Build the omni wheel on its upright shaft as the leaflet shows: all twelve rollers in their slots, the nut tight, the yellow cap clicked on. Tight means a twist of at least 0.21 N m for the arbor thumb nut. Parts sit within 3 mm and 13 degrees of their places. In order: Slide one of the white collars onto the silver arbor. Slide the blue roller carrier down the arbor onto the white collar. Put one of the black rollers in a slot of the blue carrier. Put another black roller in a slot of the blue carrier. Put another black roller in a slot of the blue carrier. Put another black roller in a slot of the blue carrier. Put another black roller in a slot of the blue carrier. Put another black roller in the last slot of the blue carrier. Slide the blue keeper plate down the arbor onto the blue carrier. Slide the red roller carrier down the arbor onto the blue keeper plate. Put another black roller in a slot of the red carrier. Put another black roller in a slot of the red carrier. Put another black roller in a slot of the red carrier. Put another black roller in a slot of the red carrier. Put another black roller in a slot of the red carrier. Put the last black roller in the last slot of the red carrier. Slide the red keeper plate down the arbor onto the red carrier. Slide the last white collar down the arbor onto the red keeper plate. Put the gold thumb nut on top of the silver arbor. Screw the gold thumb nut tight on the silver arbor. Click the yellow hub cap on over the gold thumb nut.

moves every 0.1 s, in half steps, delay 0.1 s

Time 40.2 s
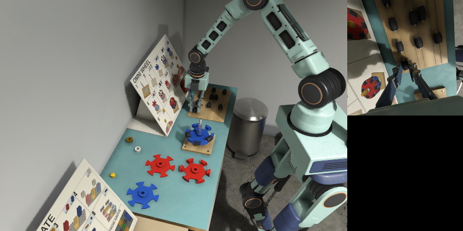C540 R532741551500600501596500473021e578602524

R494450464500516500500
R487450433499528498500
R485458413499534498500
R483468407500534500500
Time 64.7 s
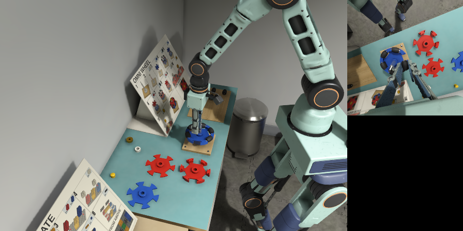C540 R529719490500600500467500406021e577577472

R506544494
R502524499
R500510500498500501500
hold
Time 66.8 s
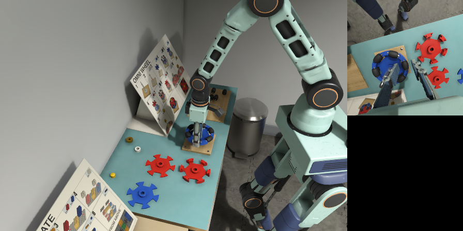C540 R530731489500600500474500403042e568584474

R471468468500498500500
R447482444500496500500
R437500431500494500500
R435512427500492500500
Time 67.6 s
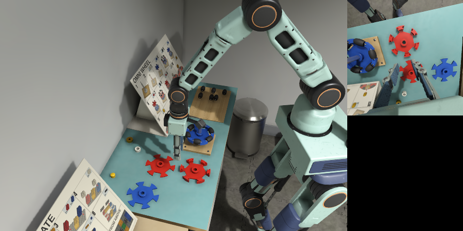C540 R509728467500600500481500402042e562589461

R433520429499492503500
R433520429499492503500
R433520429500492500500
R437520431500492500500
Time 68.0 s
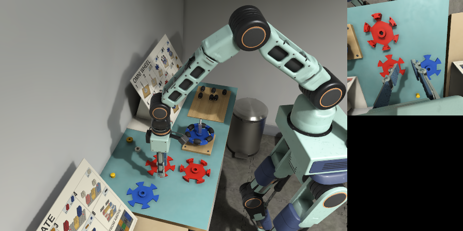C540 R494732451500600500487500401042e554599452

R443520437499494503500
R452520448499496503500
R466518464
R481516481
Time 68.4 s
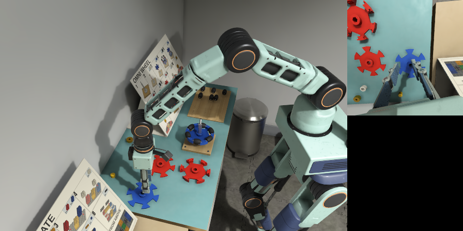C540 R481737437501600501492501400042e548611445

R490508492
hold
hold
hold
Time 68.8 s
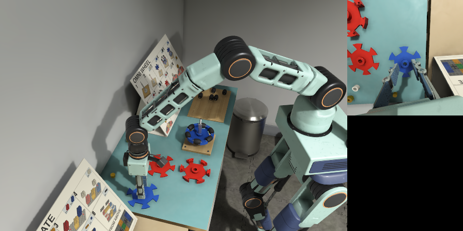C540 R478739435500600500492500400042e546614443

R498510501
R498520501
R499522503
R498514501
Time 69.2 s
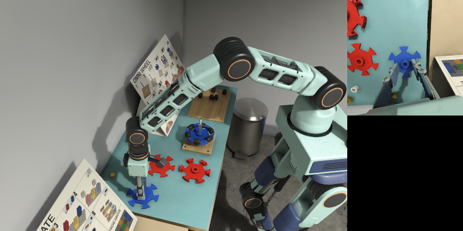C540 R478741435500600500492500400042e545616443

R500506500
hold
hold
hold
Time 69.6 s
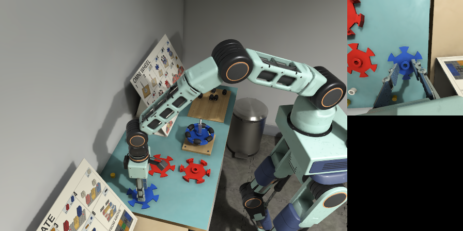C540 R478743435500600500492500400042e545617443

R500500500500500500460
R500500500500500500460
R500500500500500500460
hold
hold
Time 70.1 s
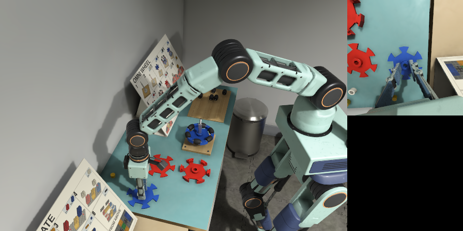C540 R478743435500600500492500400027e545617443

hold
R500488500
R501468502
R512446516
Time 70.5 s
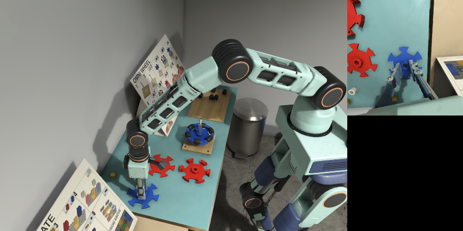C540 R478742435500600500492500400027e545616443

R531434540
R547434558
R557448571
R563458576
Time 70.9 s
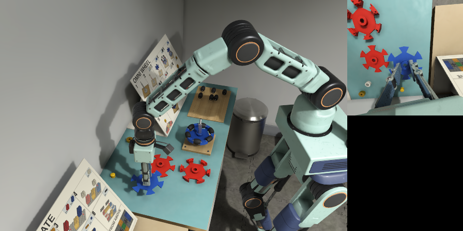C540 R484729443499600500492500400027e552603448

R565462580
R564462578
R564464578
R564464578
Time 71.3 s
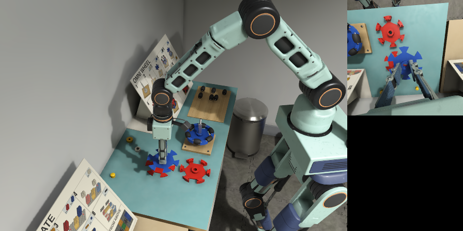C540 R498720459499600500492500400027e562589457

R564464578
R564464578
R564464578499498498500
R564464578
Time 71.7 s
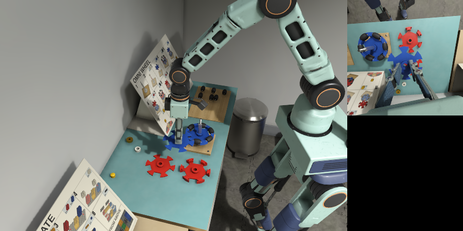C540 R513712477499600500492500400027e573579466

R564466578
R560472576502500499500
R557484571
R544500553
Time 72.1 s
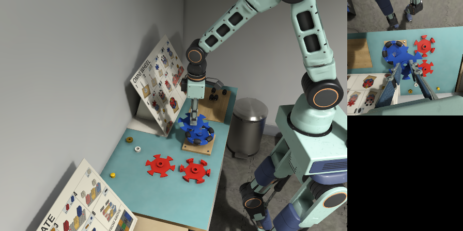C540 R527705494499600499493499400027e585573473

R523516530
R507518512
R504510502
hold
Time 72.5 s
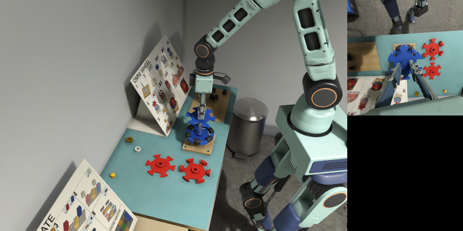C540 R533707501500600499493499400027e587572475

hold
hold
R498514501
R500530500
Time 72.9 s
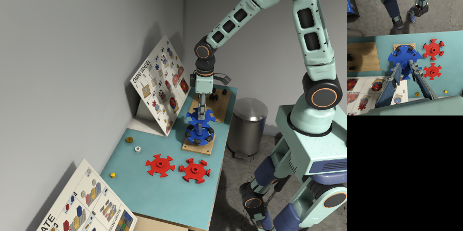C540 R534707501500600500493500400027e587572475

R500536500
R500532500
R500524500
R500518500
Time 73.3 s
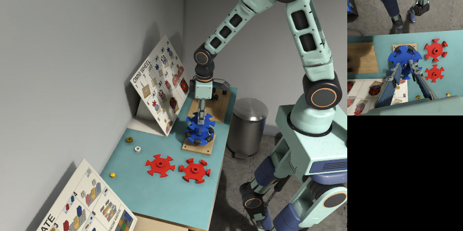C540 R534714501500600500493500400027e582575477

R500520500
R500530500
R501542502
R501544502
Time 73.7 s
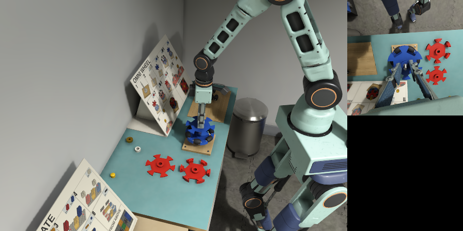C540 R534719501500600500493500400027e578578478

R501536502
R501524502
R501512502
hold
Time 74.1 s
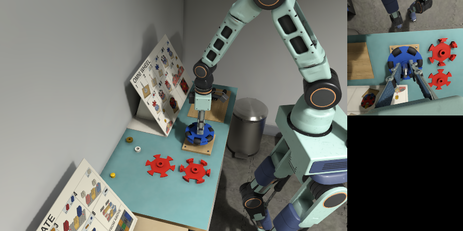C540 R533727501500600500493499400027e572582481

hold
R501500502502500499515
hold
R500500500500500500500
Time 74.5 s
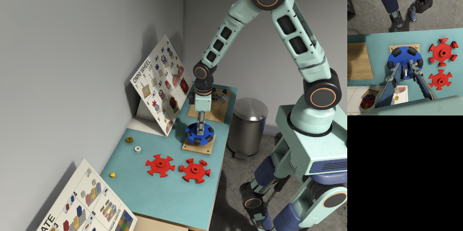C540 R534728501500600500493500400030e572582481

hold
R500496500
R499478498
R499454498
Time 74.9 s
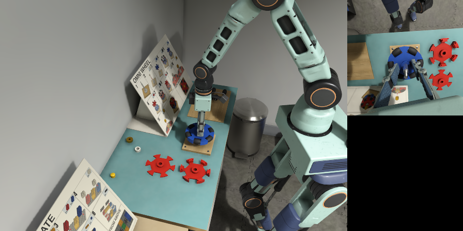C540 R534728502500600500493500400042e572582481

R500426496500502500500
R497410488500504500500
R496424463500504500500
R491452435499504498500
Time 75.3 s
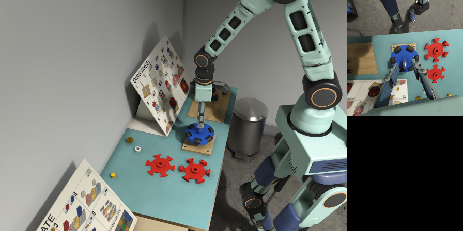C540 R533713500499600500492500400042e583574476

R487496417499504498500
R485534411499504498500
R487554410499504498500
R486560412500504500500
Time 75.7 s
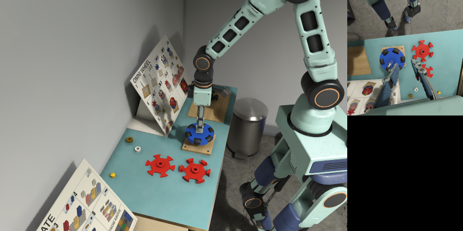C540 R531710484500600500488500401042e585573469

R490566422500504500500
R490574434498504501500
R492578453498504501500
R497574472
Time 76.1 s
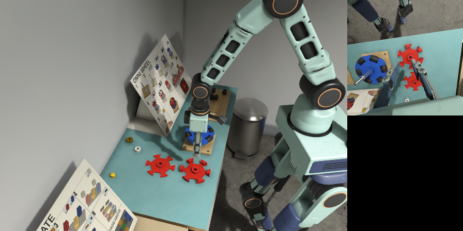C540 R528725466500600500485500401042e572580461

R497558488499502503500
R498536497
R500516500
hold
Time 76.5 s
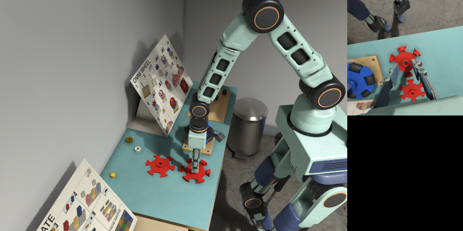C540 R527738462500600500484500401042e563588459

hold
R500500500
R500502500
R499510498
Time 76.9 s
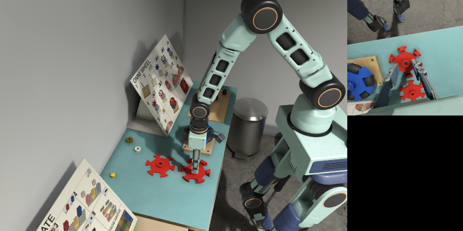C540 R527739462499600500484500401042e562588459

R498518497
R499520498
R500516500
R500510500
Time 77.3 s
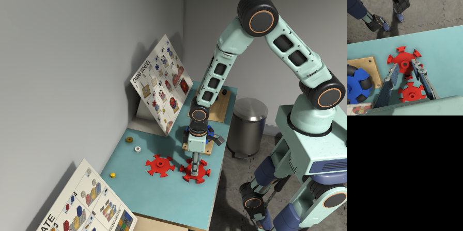C540 R527742462499600500484500401042e560591459

hold
hold
hold
R500500500500500500460
R500500500500500500460
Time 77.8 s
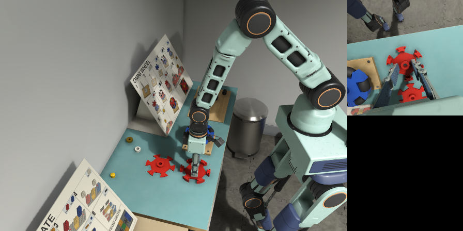C540 R527743462499600500484500401042e559592459

R500500500500500500460
hold
hold
hold
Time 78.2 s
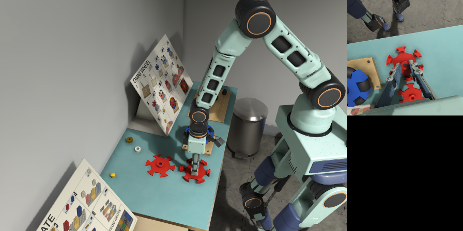C540 R527743462499600500484500401027e559592459

R500490500
R500472500500502500500
R500446500500508500500
R500422500500516500500
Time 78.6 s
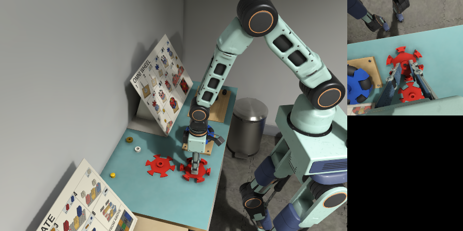C540 R527741462499600500483500401027e561590459

R501410506499522498500
R502408515501526497500
R504412530501528497500
R509422549500528500500
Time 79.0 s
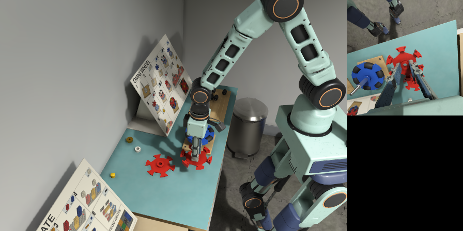C540 R527722464499600500468499405027e575579458

R511438568500528500500
R512460582499528498500
R511474591501528497500
R512482593502528499500
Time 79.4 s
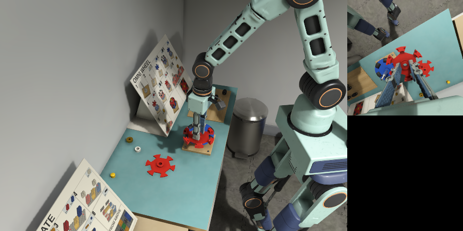C540 R530708477499600499449499414027e586572463

R514488588503526501500
R513494579500520500500
R509504560500512500500
R505512535502506499500
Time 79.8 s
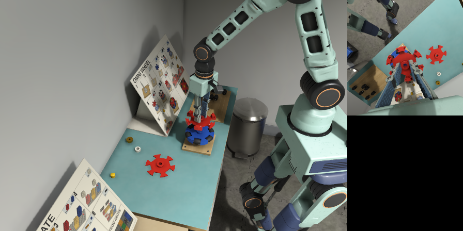C540 R533705496500600499434499425027e587572469

R502512515
R500506504
hold
hold
